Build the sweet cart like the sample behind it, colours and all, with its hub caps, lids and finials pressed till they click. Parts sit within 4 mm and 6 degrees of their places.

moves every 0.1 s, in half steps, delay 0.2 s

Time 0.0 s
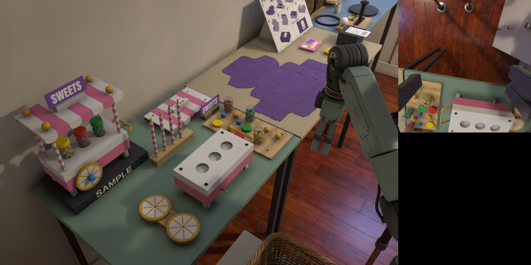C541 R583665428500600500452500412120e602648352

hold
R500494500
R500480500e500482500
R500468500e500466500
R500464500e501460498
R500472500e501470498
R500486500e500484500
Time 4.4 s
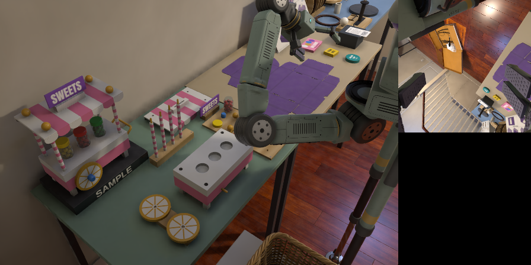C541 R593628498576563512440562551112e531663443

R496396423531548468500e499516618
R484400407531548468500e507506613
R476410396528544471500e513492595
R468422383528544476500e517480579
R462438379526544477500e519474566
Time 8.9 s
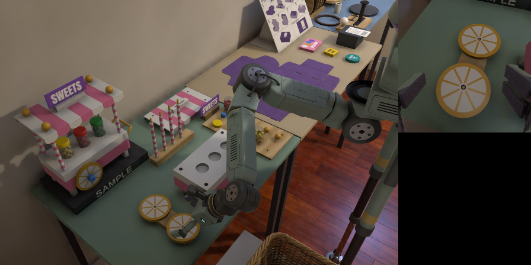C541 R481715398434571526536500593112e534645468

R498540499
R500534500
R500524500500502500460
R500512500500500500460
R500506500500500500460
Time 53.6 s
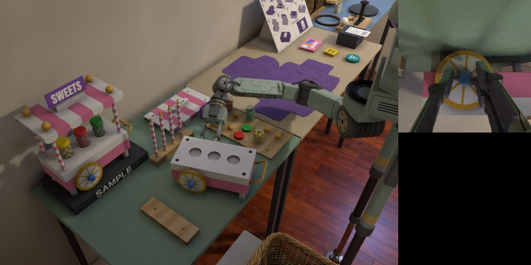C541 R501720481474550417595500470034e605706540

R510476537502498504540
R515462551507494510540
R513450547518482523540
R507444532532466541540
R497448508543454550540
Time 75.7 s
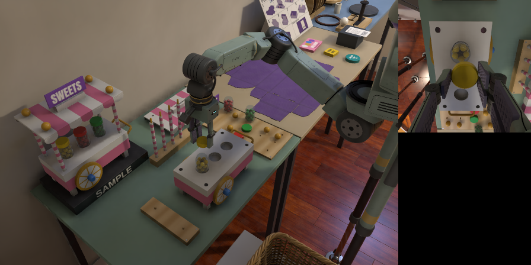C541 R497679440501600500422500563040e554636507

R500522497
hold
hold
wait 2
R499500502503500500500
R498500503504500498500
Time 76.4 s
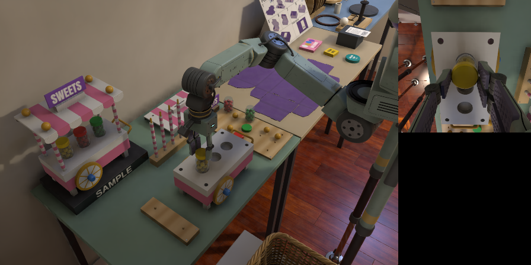C541 R496684437500600499422501563040e553638506

R499506502
R500512500501500498500
R500516500
R501516498
R501516498
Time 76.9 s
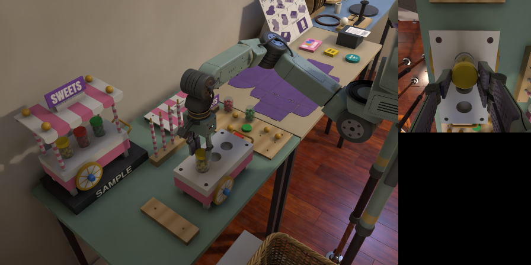C541 R496686438502600502422500563040e552638506

R500514500
R499518502
R499522502
R499522502
hold
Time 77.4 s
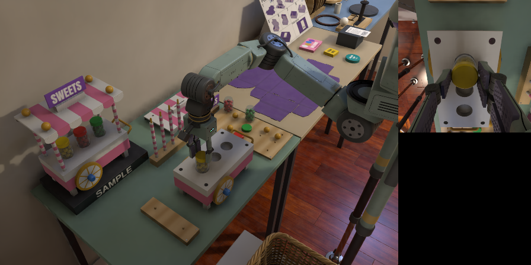C541 R496688438501600501422500563040e552639506

hold
R500512500
R500502500501500498510
R500500500
R500498500
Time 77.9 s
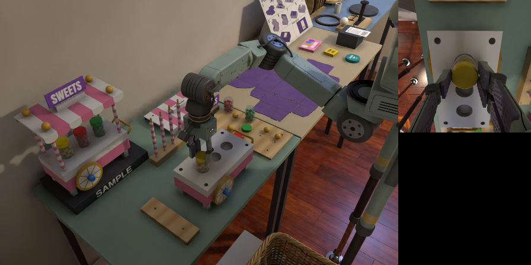C541 R496688438501600501422500563041e552639506

hold
R500496500500500500503
R500484500
R502468504
R509450519
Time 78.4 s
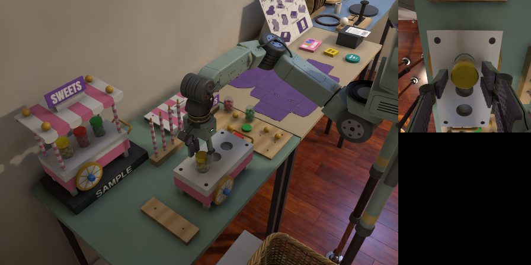C541 R496687438502600502422500563053e552638505

R521442540
R537452571
R552474595499500502500
R559492609
R559504609
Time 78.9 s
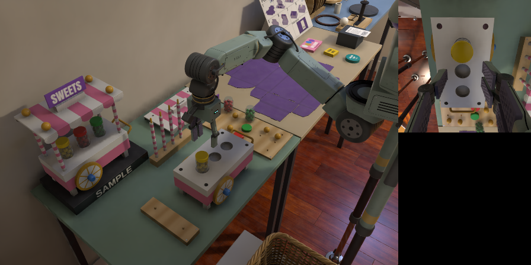C541 R504675452501600501422500563053e564634516

R558512611e585530574
R558516611
R559522609
R557524605498500499500
R556526607e605516539
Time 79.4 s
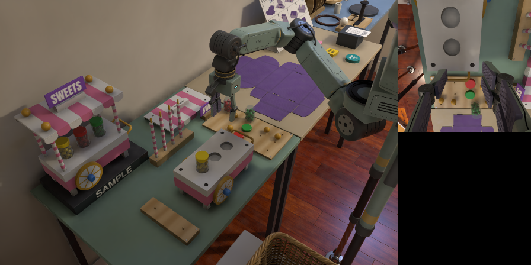C541 R518677479500600501422500563053e588641535

R558532608e611508528
R557534603e602518522
R555538604e602512512
R554546603e596514507
R551554594502500501500e583536508
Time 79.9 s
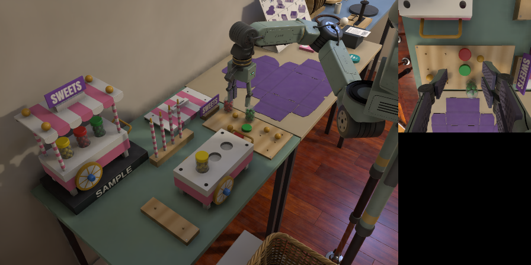C541 R534685508500600500422500563053e617646543

R543570578e569548508
R531578559500500500500
R515562533
R506542512
R502520501
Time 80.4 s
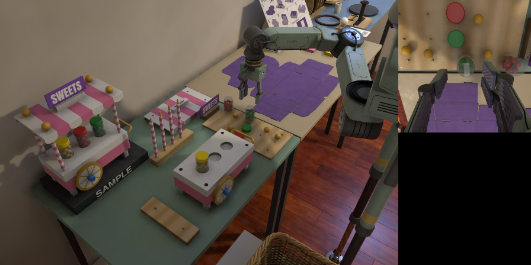C541 R545703530500600499422500563053e633657545

R500506497
hold
hold
R499508502
R499518502
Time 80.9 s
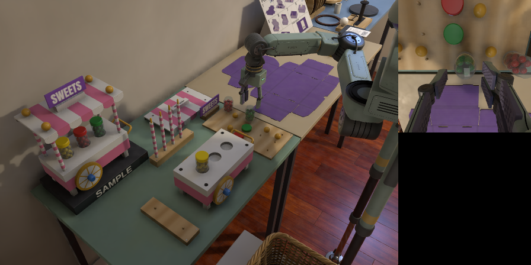C541 R545707530500600500422500563053e634658545

R499532502
R500540500
R500534500
R500524500500500500460
R500512500500500500460
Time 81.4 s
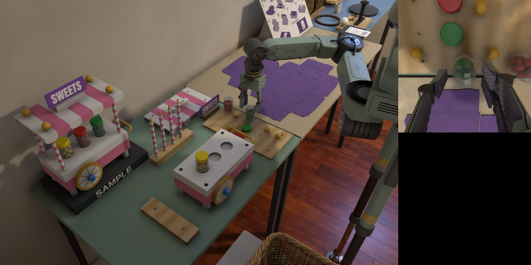C541 R545714530500600500422500563053e634662545

R500506500500500500460
R500502500500500500460
R500500500500500500460
R500500500500500500490
R500500500500500500490
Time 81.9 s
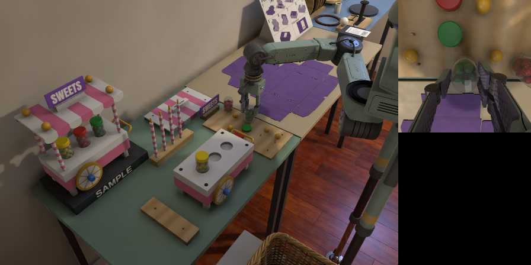C541 R545716530500600500422500563040e634663545

R500500500500500500490
hold
hold
R500486500
R498466496
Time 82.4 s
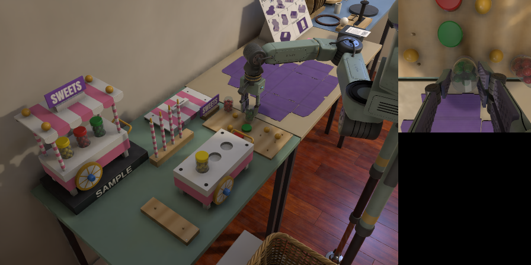C541 R545716530500600500422500563040e634663545

R493440483
R484420464
R475416440
R467422419
R461432407500500500500
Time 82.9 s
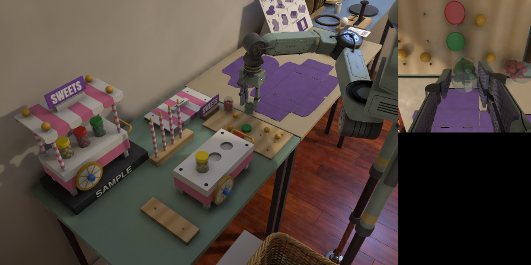C541 R542700522500600500422500563040e628653545

R457442402
R456450397
R456454397
R456460397
R455466391
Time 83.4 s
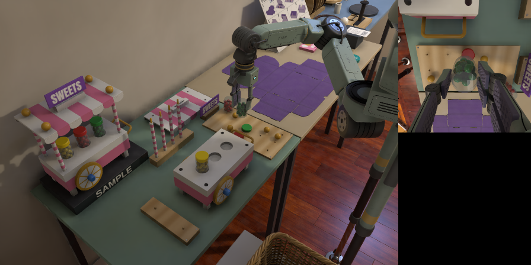C541 R531684496500600501422500563040e608640540

R455480391e401488466
R454492393e397504465
R462518413e419508469
R473538438
R486544468
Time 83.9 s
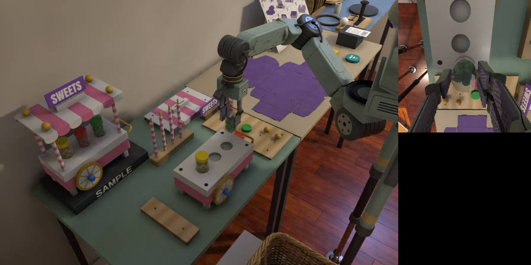C541 R519681467501600501422500563040e582635530

R495538489
R498522499
hold
hold
hold
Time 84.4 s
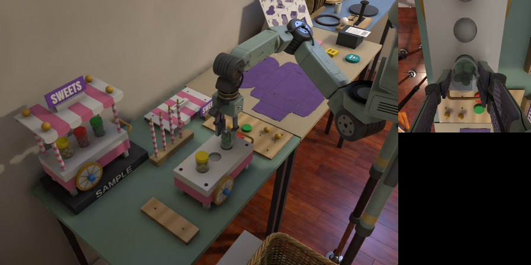C541 R517688463500600500422500563040e578638529

R502500501
R500504503
R500508503
R500510500
R500510500
R500508500
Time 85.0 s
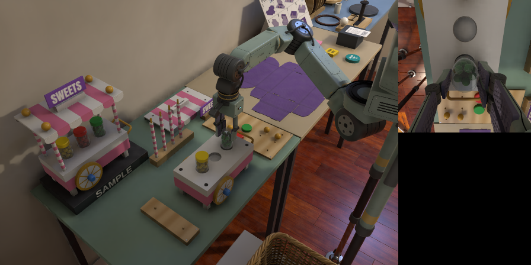C541 R517690463500600500422500563040e578638529

R500510500
R500510500
R500510500
R500510500
hold
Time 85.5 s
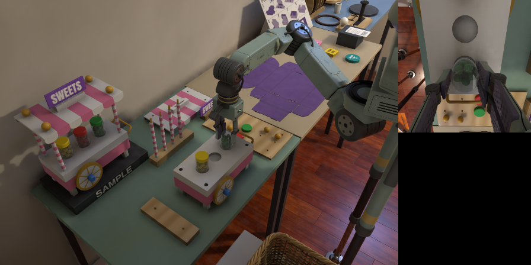C541 R517693463500600500422500563040e578639530

R500502500
hold
hold
R500502500500500500511
hold
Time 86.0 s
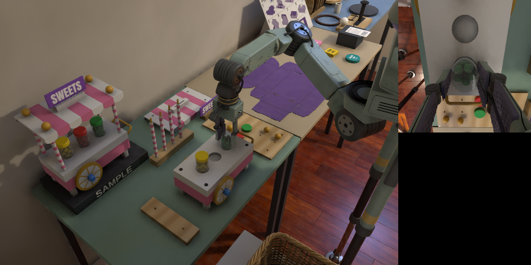C541 R517693463500600500422500563040e578640530

hold
hold
R500496500
R500484500
R500466500500500500503
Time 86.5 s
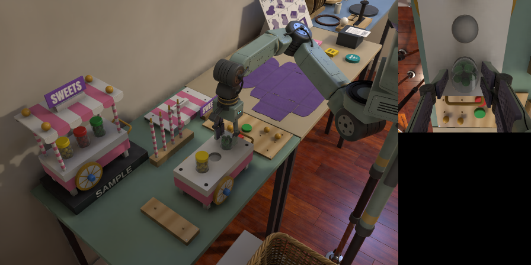C541 R517693463500600500422500563051e578640530

R500448503
R503438510
R514444528
R525462550
R535494577
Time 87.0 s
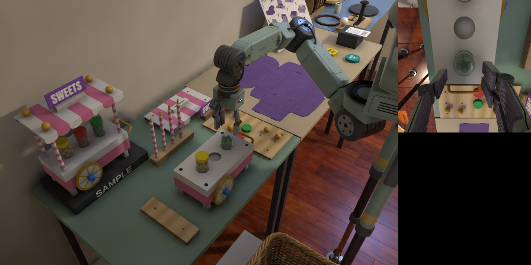C541 R518680466500600500422500563054e582635529

R542522595
R545542604
R546552597
R544562596
R540568591
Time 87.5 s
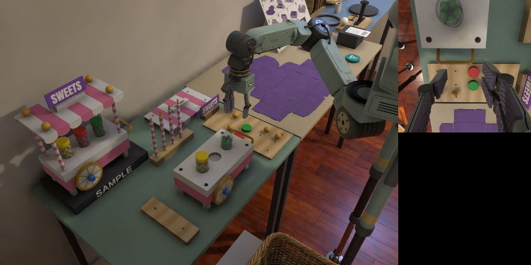C541 R530686491500600500422500563054e603644541

R540576585
R535584577
R527590559
R519588538
R509568519
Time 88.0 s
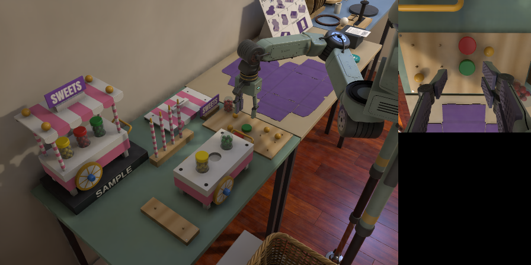C541 R539708512500600499422500563054e622660546

R504540505
R500518500
hold
hold
R500502500
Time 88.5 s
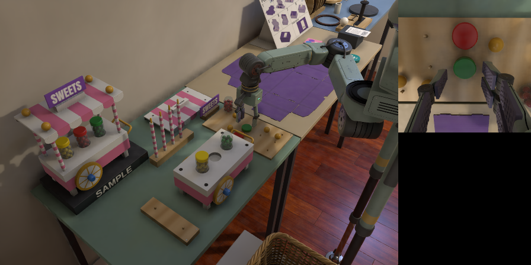C541 R541718515500600500422500563054e625665547

R500514500
R500528500
R500534500
R500532500502500501460
R500520500502500501460
R500508500500500500460
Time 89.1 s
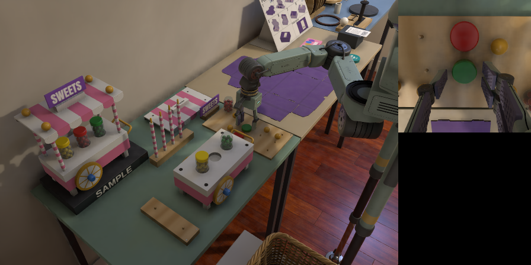C541 R541724515500600500422500563054e625668547

R500502500500500500460
R500500500500500500460
hold
hold
hold
